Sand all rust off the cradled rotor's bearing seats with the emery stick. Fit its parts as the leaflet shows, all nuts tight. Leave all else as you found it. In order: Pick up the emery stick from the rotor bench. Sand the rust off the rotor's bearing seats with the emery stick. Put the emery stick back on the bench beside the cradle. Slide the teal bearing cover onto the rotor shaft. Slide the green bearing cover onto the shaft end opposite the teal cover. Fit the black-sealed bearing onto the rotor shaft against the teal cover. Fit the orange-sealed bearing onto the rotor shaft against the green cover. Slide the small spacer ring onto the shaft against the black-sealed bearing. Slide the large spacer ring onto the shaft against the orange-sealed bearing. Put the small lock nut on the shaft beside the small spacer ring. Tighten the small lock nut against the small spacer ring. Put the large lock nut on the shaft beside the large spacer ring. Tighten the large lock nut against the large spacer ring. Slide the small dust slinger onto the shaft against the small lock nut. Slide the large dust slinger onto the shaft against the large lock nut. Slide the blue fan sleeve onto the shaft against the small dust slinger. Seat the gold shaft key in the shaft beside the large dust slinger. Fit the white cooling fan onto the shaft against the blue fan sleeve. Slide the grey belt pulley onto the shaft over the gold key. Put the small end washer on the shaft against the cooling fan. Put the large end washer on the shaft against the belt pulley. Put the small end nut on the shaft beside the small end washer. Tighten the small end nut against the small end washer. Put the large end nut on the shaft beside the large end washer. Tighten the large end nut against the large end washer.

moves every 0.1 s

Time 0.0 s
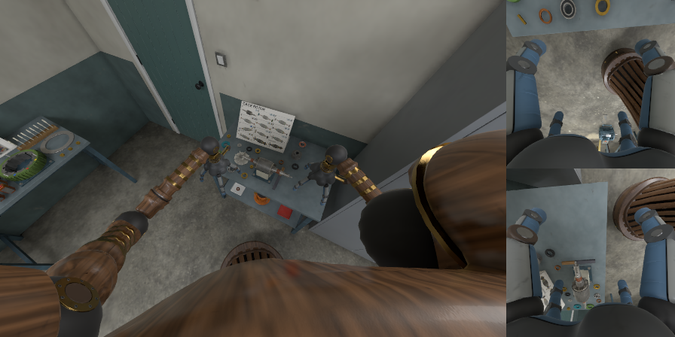C560 R583715348500600500403500476195t500390679i609500679m500609679r391500679e633648257 L452721364500600500597500525195t500610679i610500679m500390679r390500679e393657278 E486560

R499499499 L499499499t500499500i499500500m500501500r501500500
Rt500506500i494500500m500494500r506500500 L496493496501501500500t500494500i494500500m500506500r506500500
Rt500512500i489500500m500489500r511500500 L491484492502502499500t500488500i488500500m500512500r512500500
Rt500511500i489500500m500489500r511500500 L483479486504503499500t500489500i489500500m500511500r512500500
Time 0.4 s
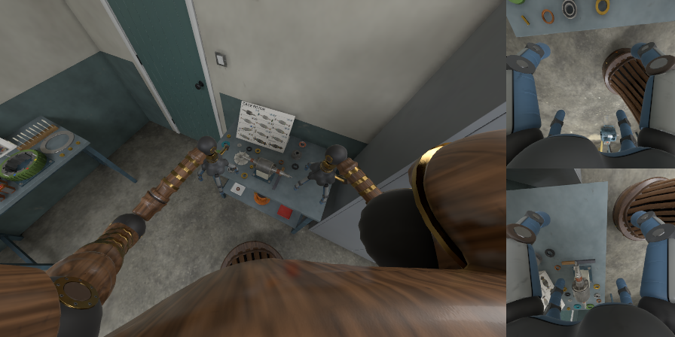C560 R583715348500600500403500475181t500400679i601500679m500601679r399500679e633648257 L450717361501600502597499522181t500600679i600500679m500400679r400500679e391657275 E486560

Rt500508500i489500500m500489500r511500500 L475477480507504499500t500492500i489500500m500511500r511500500e472497473
Rt500505500i489500500m500489500r511500500 L470476476508505499500t500495500i489500500m500511500r511500500e454484473
Rt500505500i489500500m500489500r511500500 L466477474509506498500t500495500i489500500m500511500r511500500e440469474
Rt500506500i489500500m500489500r511500500 L463478472508506498500t500494500i489500500m500511500r511500500e442467467
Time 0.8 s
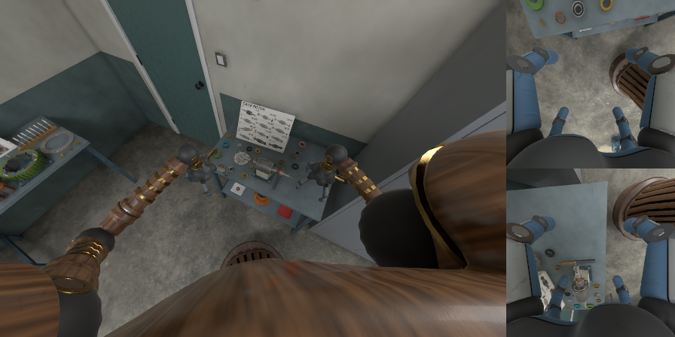C560 R583715348500600500403500476162t500407679i589500679m500589679r411500679e633648257 L439708354503599515599495515162t500593679i589500679m500411679r412500679e372651263 E486560

Rt500507500i489500500m500489500r511500500 L461478472507507498500t500493500i489500500m500511500r511500500e455475457
Rt500508500i489500500m500489500r511500500 L461476473507507497500t500492500i489500500m500511500r511500500e464479451
Rt500508500i489500500m500489500r511500500 L461473476506507496500t500491500i489500500m500511500r511500500e468478451
Rt500509500i489500500m500489500r511500500 L462471478505507496500t500491500i488500500m500512500r512500500e472476454
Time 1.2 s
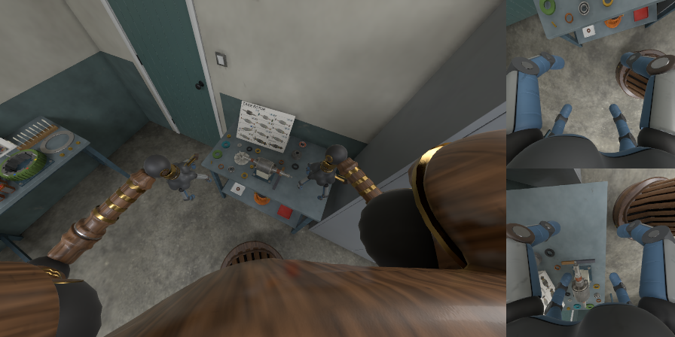C560 R583715349500600500403500476137t500418679i574500679m500574679r426500679e633648258 L421696342509596527599490503136t500582679i574500679m500426679r427500679e356641241 E486560

Rt500509500i489500500m500489500r511500500 L462469481503507495500t500491500i488500500m500512500r512500500e476474459
Rt500509500i488500500m500488500r512500500 L462468484502508494500t500491500i488500500m500512500r512500500e479473463
Rt500509500i488500500m500488500r512500500 L462466486501508494500t500491500i488500500m500512500r512500500e481472468
Rt500510500i488500500m500488500r512500500 L462466486500507494500t500489500i488500500m500512500r512500500e482471473
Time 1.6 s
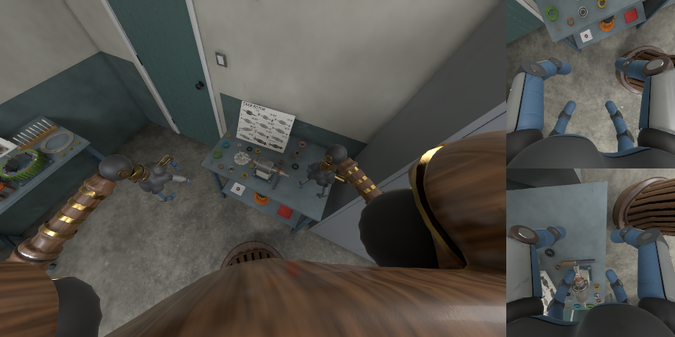C560 R583715349500600500403500476111t500429679i560500679m500560679r440500679e633648258 L405681335520594528598482491110t500570679i559500679m500441679r441500679e347630224 E486560

Rt500511500i487500500m500487500r513500500 L463465486498507494500t500488500i489500500m500511500r511500500
Rt500512500i487500500m500487500r513500500 L463465486497507493500t500488500i494500500m500506500r506500500
Rt500512500i487500500m500487500r513500500 L464465485496507493500t500487500i496500500m500504500r504500500
Rt500513500i487500500m500487500r513500500 L465465484495508494500t500498499i497500499m500503499r503500499
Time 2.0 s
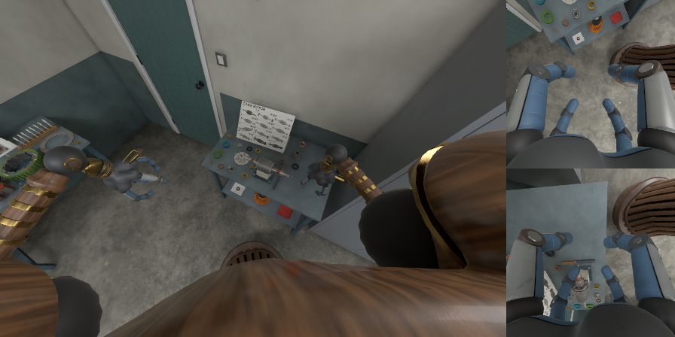C560 R583715349500600500403500475081t500444679i545500679m500545679r455500679e634648258 L390666328532592522594472481086t500554679i551500679m500449679r449500679e341617214 E486560

Rt500513499i494500499m500494499r506500499 L465465484494508494500t500494498i488500497m500512497r512500497
Rt500513499i494500499m500494499r506500499 L466467485494507495500t500496500i499500500m500501500r501500500e488472498
Rt500512500 L473473488495505496500t500495499i496500499m500504499r504500499e491477501
Rt500504498i490500497m500490497r510500497 L482480492496504497500t500490498i489500497m500511497r510500497e493483502
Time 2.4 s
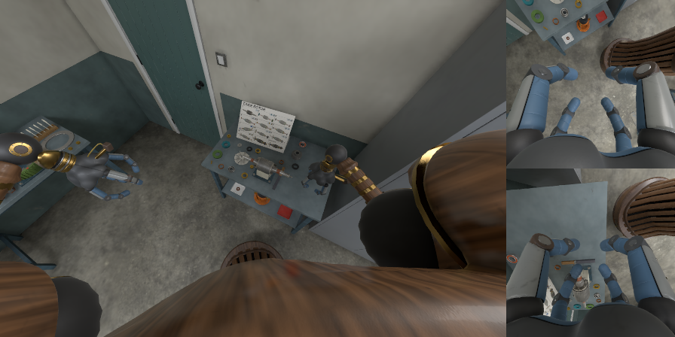C560 R583715349500600500403500476059t500459679i538500679m500538679r462500679e634648258 L378654322539591513590465475077t500551678i546500678m500454678r454500678e337607211 E486560

Rt500501500i499500500m500499500r501500500 L492490496498502498500t500499501i504500501m500496501r496500501
Rt500501500i499500500m500499500r501500500
Rt500510498i491500497m500491497r509500497 L501499499
Rt500501501i502500501m500502501r498500501
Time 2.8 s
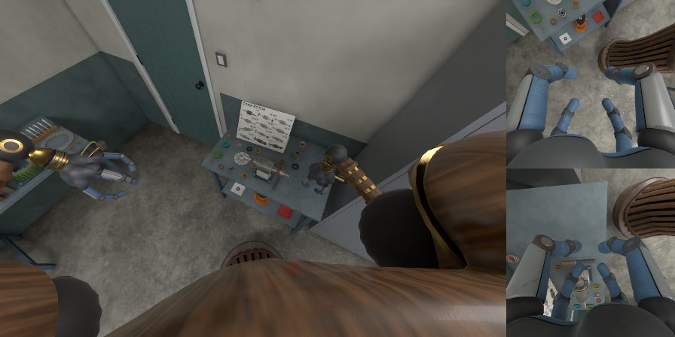C560 R583715349500600500403500476045t500466677i531500677m500531677r469500677e634648258 L376652321541591511589463474079t500549679i549500679m500451679r451500679e336605211 E486560

Rt500501500i499500500m500499500r501500500
Rt500497501i507500502m500507502r493500502
R501499498i504500501r496500501 L501499498
hold
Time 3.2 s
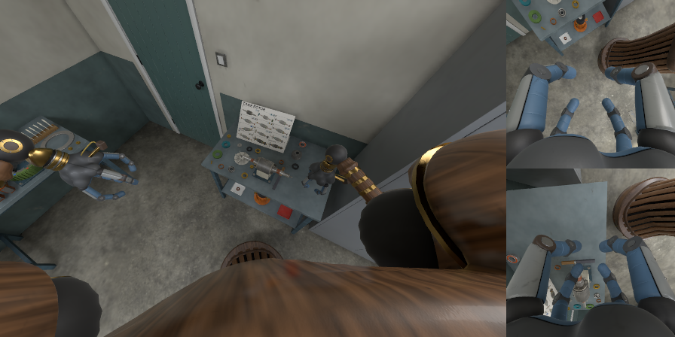C560 R583715349500600500403500476053t500463678i536500678m500536678r464500678e634648258 L376652321541591511589463474079t500549679i549500679m500451679r451500679e336605211 E486560

R501500498t500500501 L502499498
hold
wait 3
R500500498
R498502496500501501500
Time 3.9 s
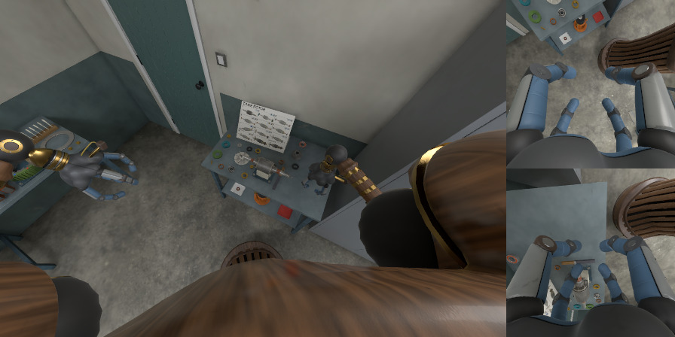C560 R583715348500600500403500476054t500463679i536500678m500537678r464500678e634648257 L376652321541591511589463474079t500549679i549500679m500451679r451500679e336605211 E486560

R495503495499502501500
R492504494499502502500
R490505492499503503500
R488506490498504503500
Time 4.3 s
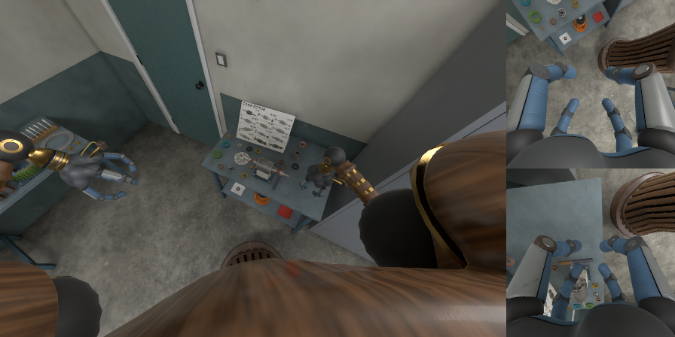C560 R580717346498600499402497478054t500463679i536500678m500537678r464500678e632650256 L376652321541591511589463474079t500549679i549500679m500451679r451500679e336605211 E486560

R486507489498504503500
R483509488497505504500
R480509488497506505500
R477508487497506505500
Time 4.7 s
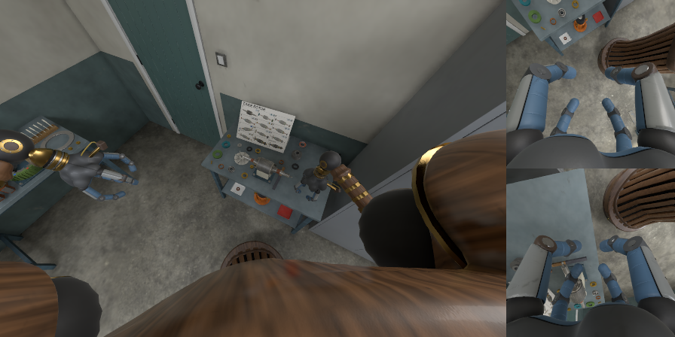C560 R572721341491599495401490487054t500463679i536500678m500537678r464500678e627654253 L376652321541591511589463474079t500549679i549500679m500451679r451500679e336605211 E486560

R475508486497506505500
R472508485496507506500e481513493
R469507486496507506500e478515493
R466506487496508507500e478514494
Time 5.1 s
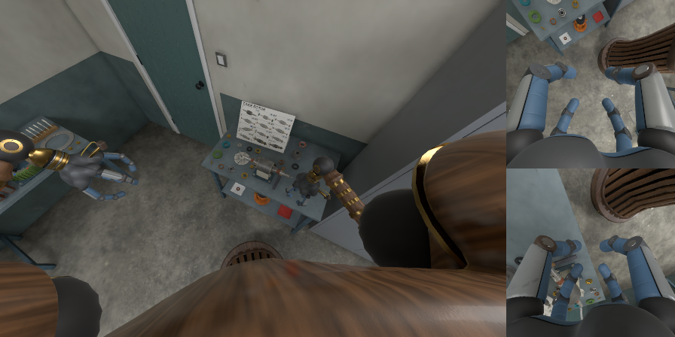C560 R561724336483598491401483497054t500463679i536500678m500537678r464500678e620659249 L376652321541591511589463474079t500549679i549500679m500451679r451500679e336605211 E486560

R463505487495508507500e477514494
R460503487495508507500e475514495
R458501489495509508500e473515495 L501500499
R456499490495509508500e472515496
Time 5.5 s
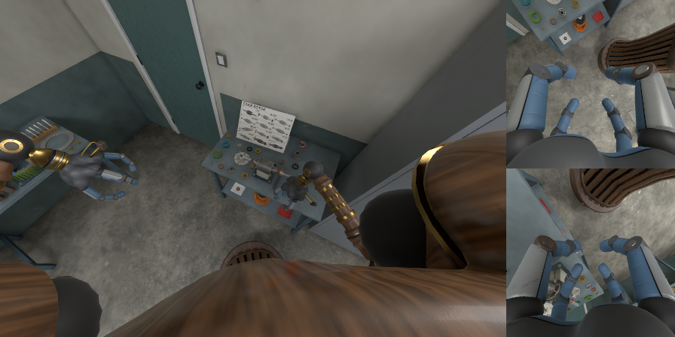C560 R541726330471595487405472512054t500463679i537500678m500537678r464500678e610665246 L376652321541591511589463474079t500549679i549500679m500451679r451500679e336605211 E486560

R454496492495509508500e470514498
R452493494495509509500e468514499
R451490497494509509500e467514501
R450487499494509509500e466513504
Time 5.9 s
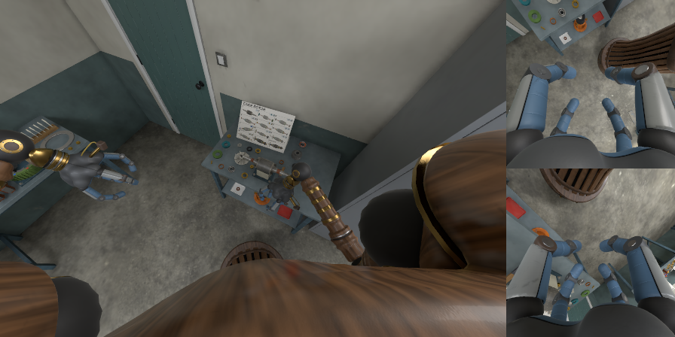C560 R522724327459590485411464526054t500463679i537500678m500537678r463500678e596671245 L376652321541591511589463474079t500549679i549500679m500451679r451500679e336605211 E486560

R449483501494509509500e466512505
R449480504495509509500e465511507
R449476507495509509500e465510509
R450472509495509509500e465509512
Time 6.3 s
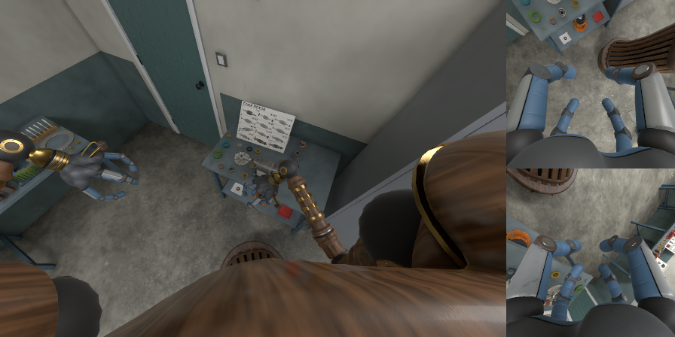C560 R495714328444581484422455543054t500463679i537500678m500537678r463500678e582676248 L377652321541591511589463474079t500549679i549500679m500451679r451500679e336605211 E486560

R452469512495509509500e465508515
R454466514495509509500e465507517
R455463516495508509500e466505520
R458460518495508509500e468503523
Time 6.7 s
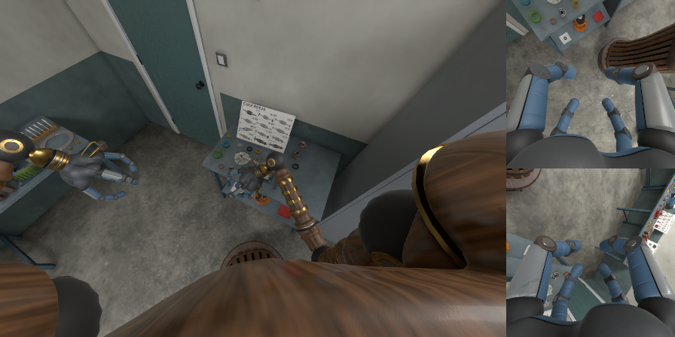C560 R474699335433573486435450557054t500463679i537500678m500537678r463500678e567679255 L377652321541591511589463474079t500549679i549500679m500451679r451500679e337605211 E486560

R461457520496507508500e470502526
R464455521496507508500e472501529
R467454521496507507500
R471453522497507507500
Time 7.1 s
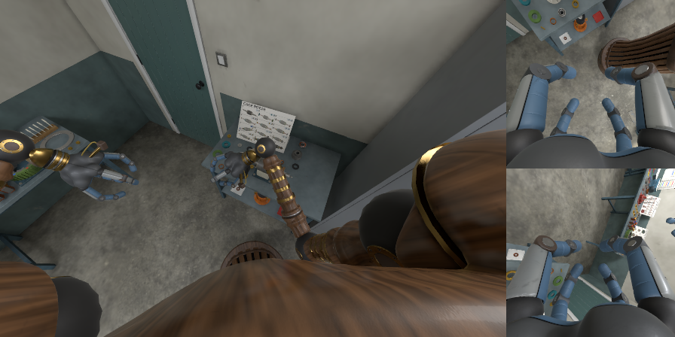C560 R457680344424564489447448567054t500463679i537500678m500537678r463500678e554679268 L377652321541591511589463474079t500549679i549500679m500451679r451500679e337605211 E486560

R475452522497506506500e479495534
R479452522497506505500e483493537
R481449525497507505500e485491542
R484453522497506504500e488490541
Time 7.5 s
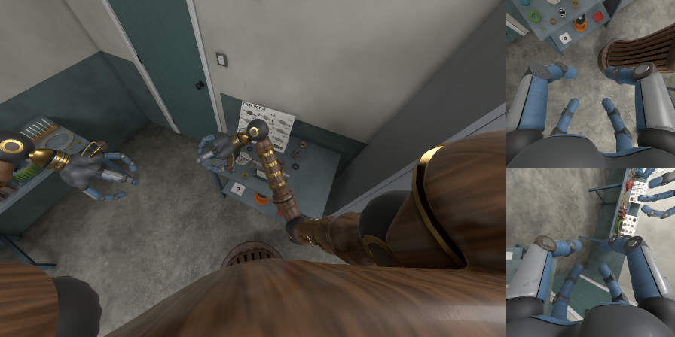C560 R447662353419559493456448573054t500463679i537500678m500537678r463500678e546676283 L377652321541591511589463474079t500549679i549500679m500451679r451500679e337605211 E486560

R488461519496505502500e491489539
R491468517494505499500e494487540
R493477514492505496500e496486540
R495485513491505494500e499484540
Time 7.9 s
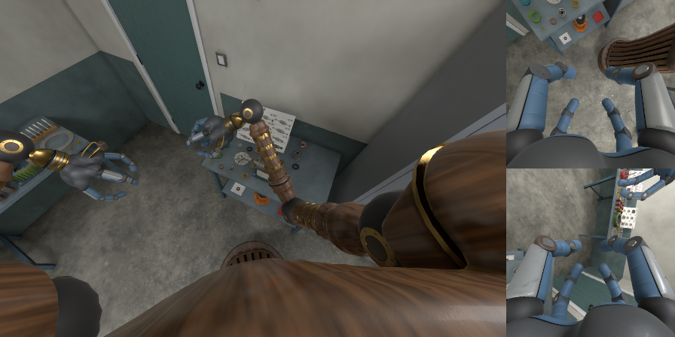C560 R441645362420560495462456582054t500463679i537500678m500537678r463500678e543670300 L377652321541591511589463474079t500549679i549500679m500451679r451500679e337605211 E486560

R497491513490506492500e501483539
R500494512490507490500e504481539
R502493511490508490500e506480538
R504488509491508492500e509478537
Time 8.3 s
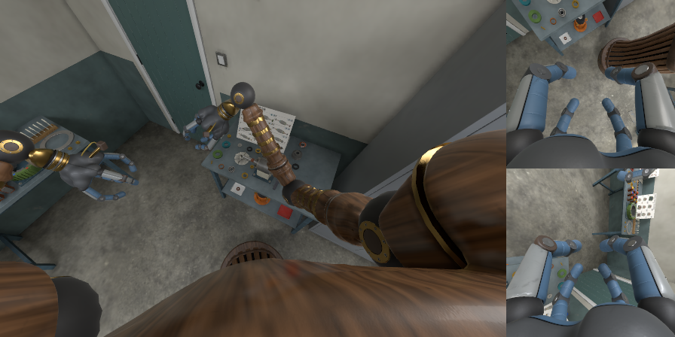C560 R440643368429570493467475591054t500463679i537500678m500537678r463500678e545663316 L377652321541591511589463474079t500549679i549500679m500451679r451500679e337605210 E486560

R504483505491509494500e513478536
R504481501491509495500e517477535
R505482498491509496500e520476533
R507485496491509496500e522476531
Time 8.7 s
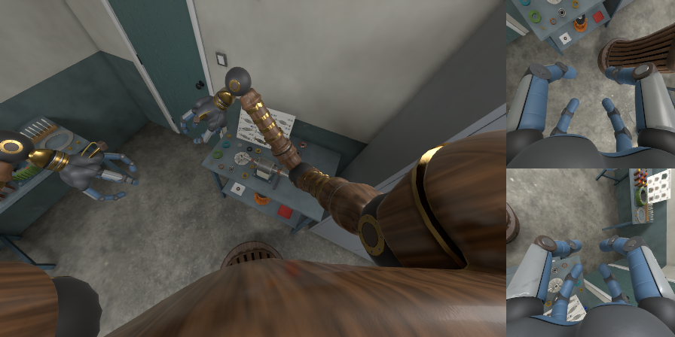C560 R441636369434575493479490597054t500463679i537500678m500537678r463500678e552653331 L377652320541591511589463474079t500549679i549500679m500451679r451500679e337605210 E486560

R509489494490510495500e524476528
R511493494491510495500e525475526
R512495494492509495500e527475523
R513496493493508496500e527475521
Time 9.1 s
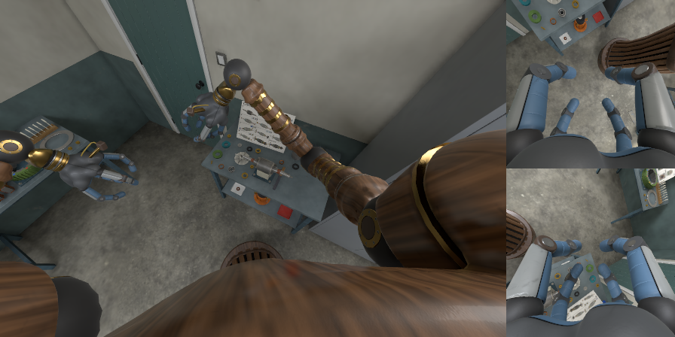C560 R445633367439579493494504600054t500463679i537500678m500537678r463500678e563643342 L377652320541591511589463474079t500549679i549500679m500451679r451500679e337605210 E486560

R513496493495508497500e527475518
R513497492496507497500e527475516
R513499491497506497500e527475514
R514501491497505498500e527476512
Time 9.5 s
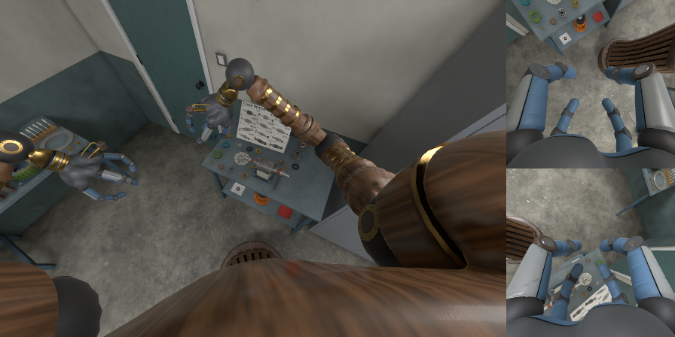C560 R450632364443582495505510599054t500463679i537500678m500537678r463500678e575633349 L377652320541591511589463474079t500549679i549500679m500451679r451500679e337605210 E486560

R515503490497505498500e527477510
R516505490496505497500e526478508
R518507490496505497500e525477506
R518509489496505497500e525478505
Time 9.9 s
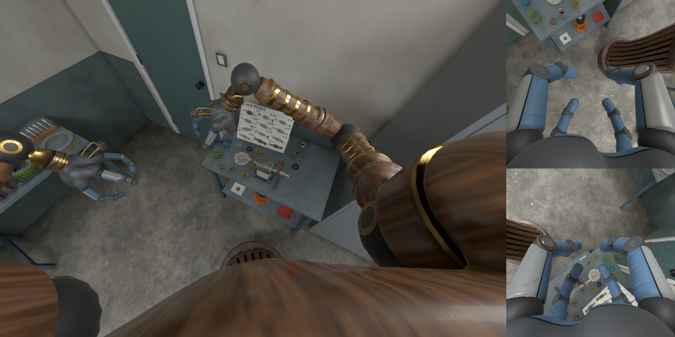C560 R456635361446584496514514598054t500463679i537500678m500537678r463500678e587623352 L377652320541591511589463474079t500549679i549500679m500451679r451500679e337605210 E486560

R519510489495506497500e524479504
R520511489495506497500e522480502
R520512490495505496500e521481501
R519512490495505496500e519481501
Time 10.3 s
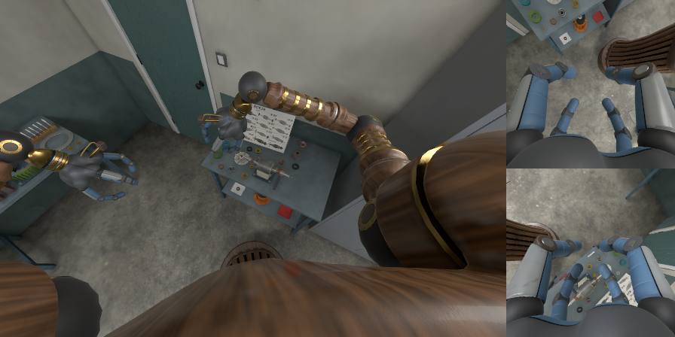C560 R465641356450587495525520595054t500463679i537500678m500537678r463500678e598614353 L377652320541591511589463474079t500549679i549500679m500451679r451500679e337605210 E486560

R519511491495505497500e517482500
R519511491495505497500e516484499
R519510490496505497500e515486498
R518509491496505497500e514487498
